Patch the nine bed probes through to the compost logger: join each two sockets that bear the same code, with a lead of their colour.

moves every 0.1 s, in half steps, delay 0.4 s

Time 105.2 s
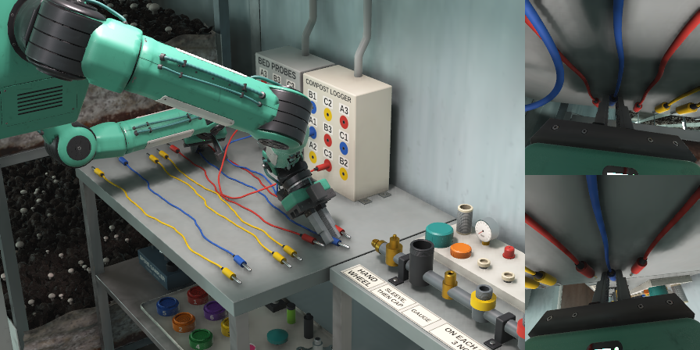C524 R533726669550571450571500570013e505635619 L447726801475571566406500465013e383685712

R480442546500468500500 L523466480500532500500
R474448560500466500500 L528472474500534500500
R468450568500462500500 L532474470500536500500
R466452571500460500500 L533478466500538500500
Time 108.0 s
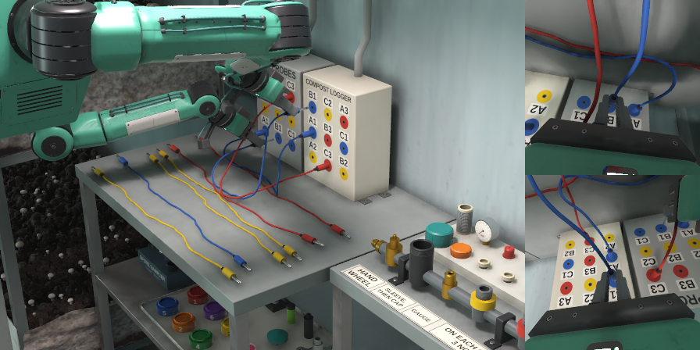C524 R513680744559570539445500583013e506603642 L491713776559571539445500583013e369685728

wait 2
R506500503 L506500503
R513498509 L515500508
R521498513 L523500513
R521498513 L525498514
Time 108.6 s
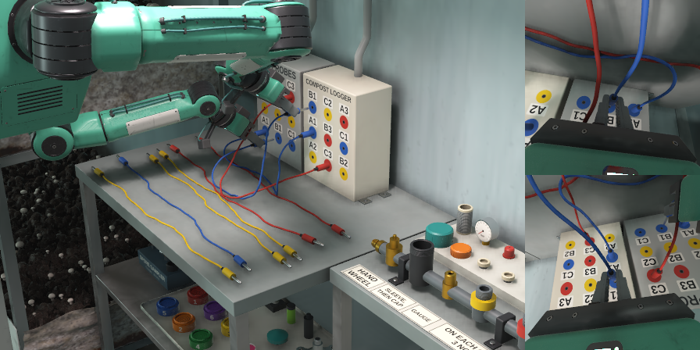C524 R513680744559570539445500583014e506603642 L491713776559571539445500583013e369685728

R513498509 L515498508
L504496501
hold
hold
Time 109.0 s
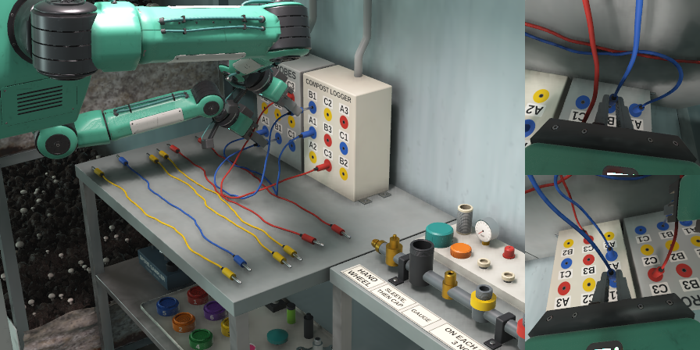C524 R516681746559571539445500583014e505603643 L494714778559571539445500583013e373684730

R512498505 L512498505
R523500513 L523500513
R532500521 L532500518
R535502524 L537500522
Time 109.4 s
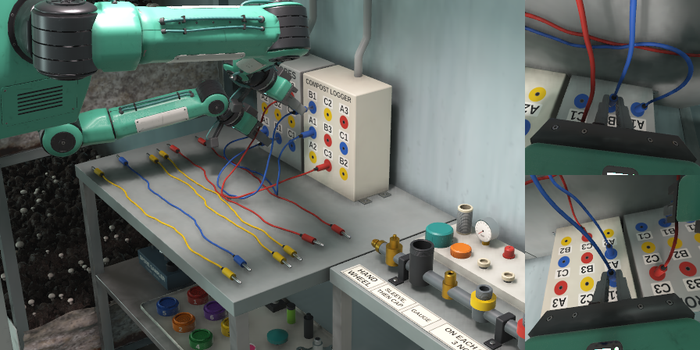C524 R517681747559571539445500584014e505603644 L496714779559571539444500583013e374684730

R538502523 L535502524
R540504525 L535502524
hold
R526502516 L521502513
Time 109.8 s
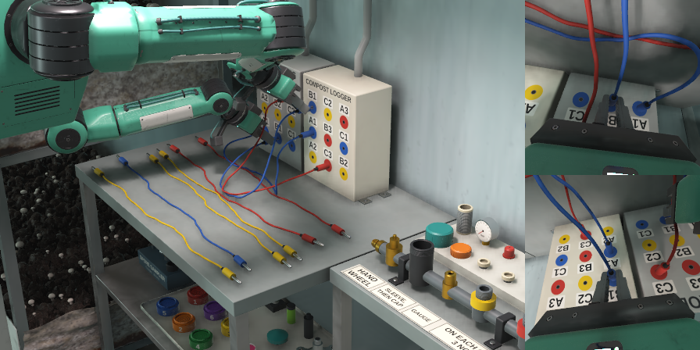C524 R520681749559572538445500584014e504604646 L498714781558572539444500583013e379682731

hold
hold
hold
R512500505 L507502504
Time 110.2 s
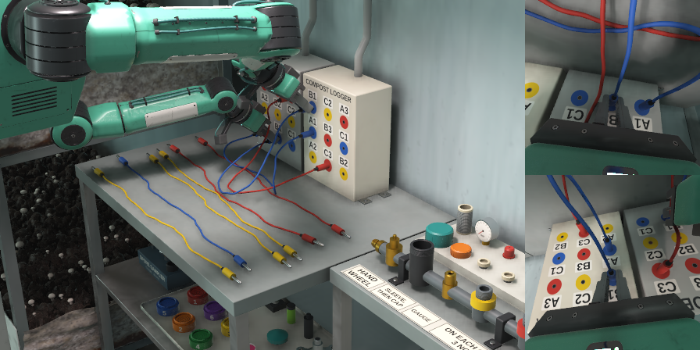C524 R521681750558572538445500583013e503604646 L500714782558572539444500583013e381681732

R497500497 L496500496
R496500496
hold
L500500497
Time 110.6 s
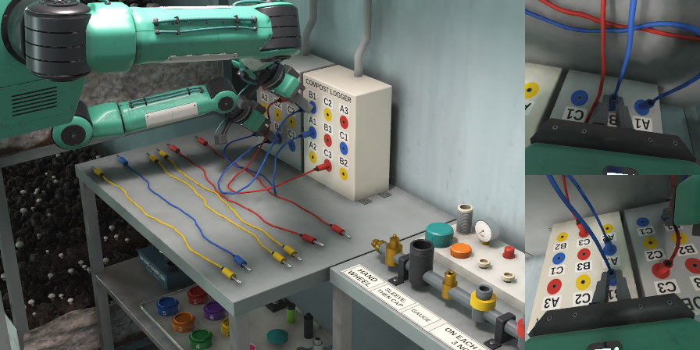C524 R521681750558572538445500583013e504604646 L500714782558572539444500583013e381681732

hold
hold
hold
R500498497500500500510 L497498497501500499510
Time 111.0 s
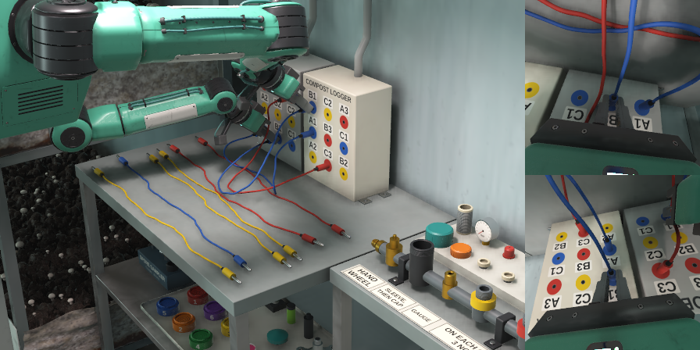C524 R521681750559571539445500583013e504604645 L500714782558571539444500583013e379682732

R500496497500500500515 L497498497501500499515
hold
R496494496500502500500 L496494499
R482482487500506500500 L482480490500496500500
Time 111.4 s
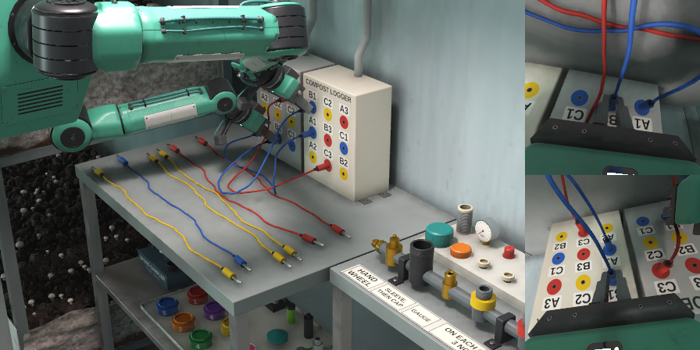C524 R521681750559571539445500583014e504604645 L500714782558571539444500583023e379682732

R469470475501510499500 L465466479500490500500
R468478452501520499500 L449464479500478500500
R473496431500530500500 L441472488500468500500
R484514422500536500500 L440482498500464500500e486512461
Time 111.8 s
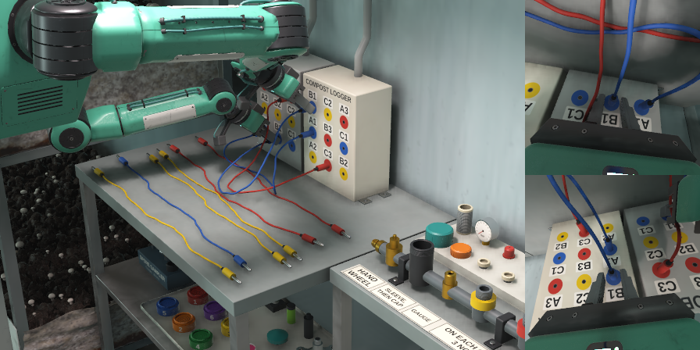C524 R520680749559571538446500584028e505603645 L499712782558571540444500583028e377682731

R490522421500536500500 L439490505500462500500
R491528423499538501500 L438492509501462501500
R490526421499538501500 L437494508501462501500
R490528421500538500500 L437494508500462500500
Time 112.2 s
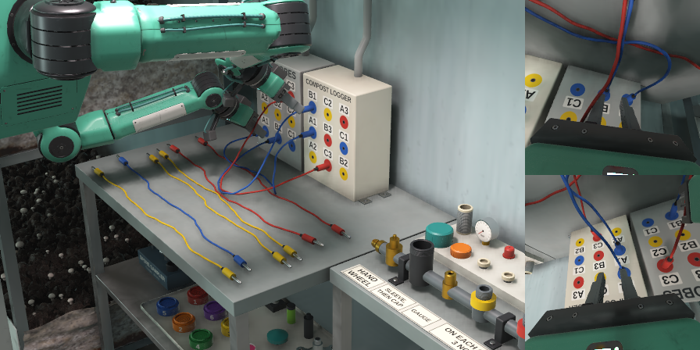C524 R515678737566570527463500593028e506602642 L488707779550571550429500570028e373686723

R488528420499538499500 L437494508500462500500
R490528421499536499500 L438496509501462501500
R491530423500536500500 L440496508503462500500
R491530423500538500500 L437498508500462500500
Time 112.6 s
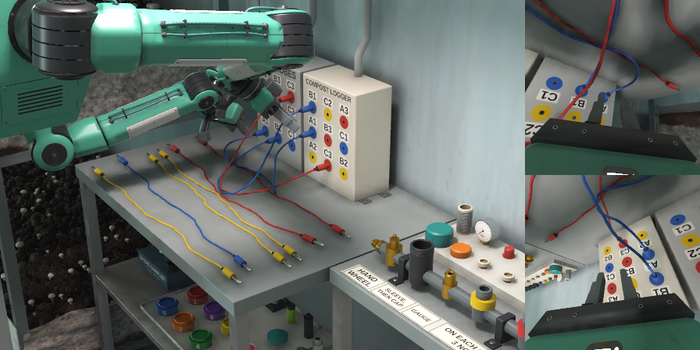C524 R513684721570571508489499599028e507607638 L475706781534571562412500548028e370688714

R489530423500538500500e502524483 L438496506500462500500
R487530421500536500500e504510487 L437496508500462500500
R487530421500536500500 L438498506501462501500
R489528423497538500500 L437498508501462501500e506498487
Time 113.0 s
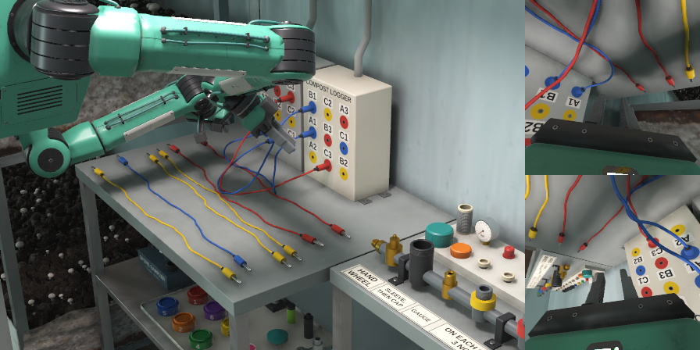C524 R511690705570571489515500599028e508613634 L462705783516571569403500523028e370689707

R487530421499538501500e502520477 L437498505500462500500e507496490
R487530424500536500500e505506480 L437500505500462500500e508496488
R487528424500536500500e506512476 L437500505500462500500e511498488
R487528424500536500500e504524466 L439504505500462500500e511498491
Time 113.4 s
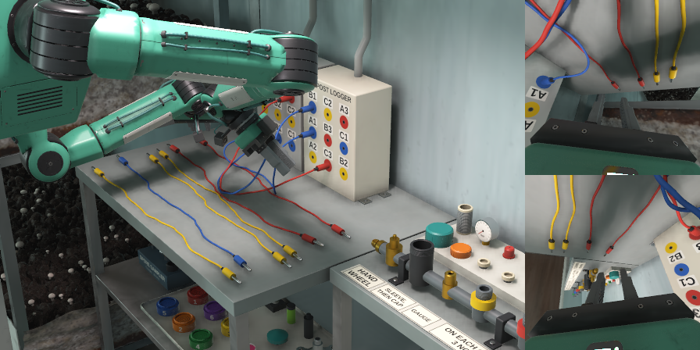C524 R509697689564571471541500591028e509617629 L449705785497571571400500496028e371689703

R487528427500536500500e504516471 L442506505500464500500
R488524438500530500500e505500483 L452506503501470501500
R490516457500522500500e504498490 L465504501501478501500
R493506478 L479502500500488500500
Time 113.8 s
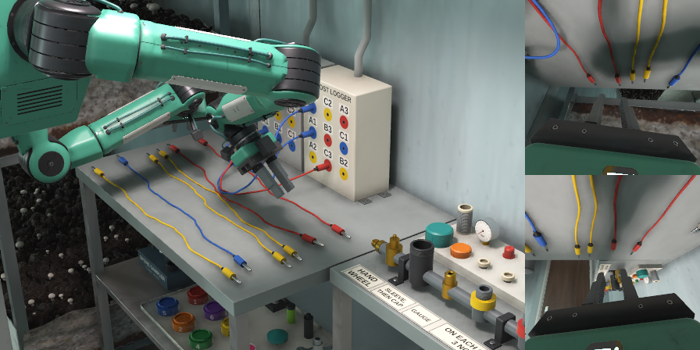C524 R507703673555571456563500577028e510620623 L436706786478571567405500469028e371689700

hold
hold
hold
hold
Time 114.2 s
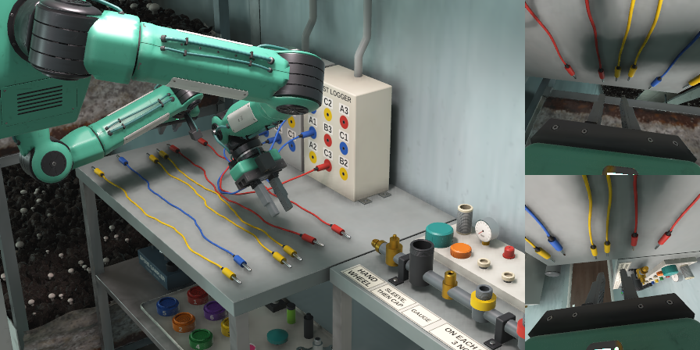C524 R505707664547571447575500566028e511620620 L429707787467571563412500453028e372688699

hold
hold
hold
R497498500
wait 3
R507520490500502500500 L492522509500500500497
R514544481499504499500 L486544519500500500497
R517560475499506499500 L483560525
R514560478 L486560522
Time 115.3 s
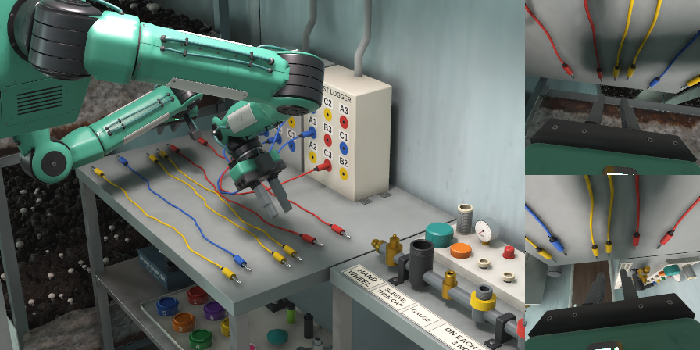C524 R505707664547571447575500566028e511620620 L429707787467571563412500453028e372688699

R510552482500502500500 L489554515
R505542488500502500500 L492542509
R501534496 L495534503
R499532499 L497530500
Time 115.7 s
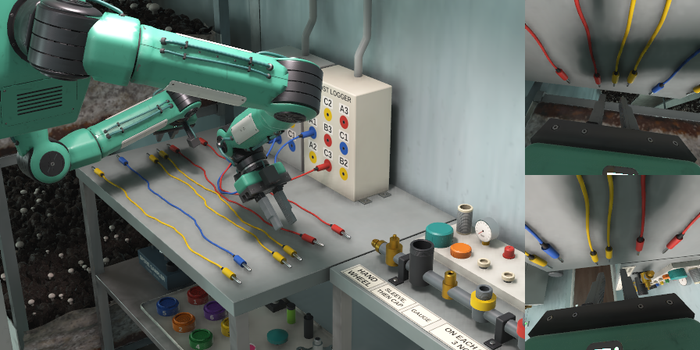C524 R508717660545571445577500564028e509626619 L427716791467570563412500453025e370689700

R499518499 L499518499
hold
R499500499
R499500499500500500472 L499500499500500500475
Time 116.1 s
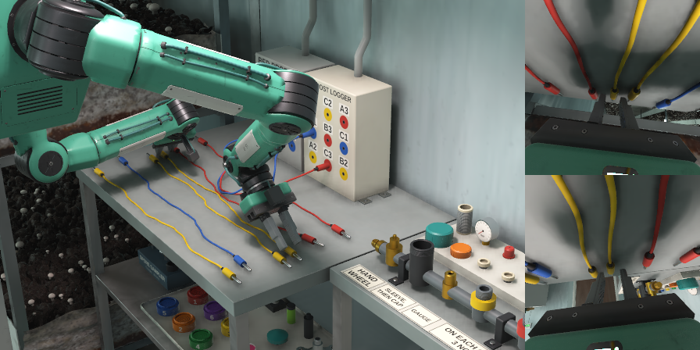C524 R509726659544570445578500563028e507630620 L426726792467571563412500453025e369689701

hold
hold
hold
hold
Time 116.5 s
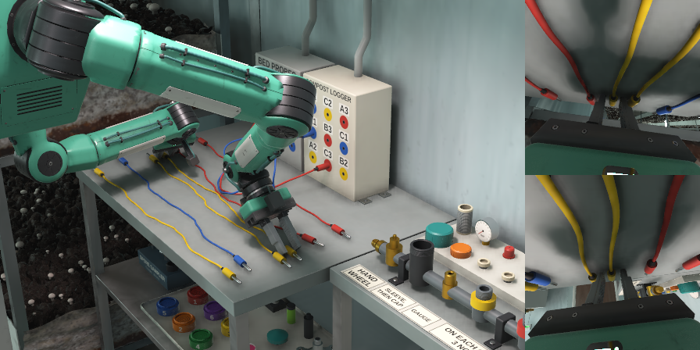C524 R509727659545570445578500563025e507631620 L426727792467571563412500453022e369689701

hold
hold
hold
R503476505501490501500 L503486500500506500500
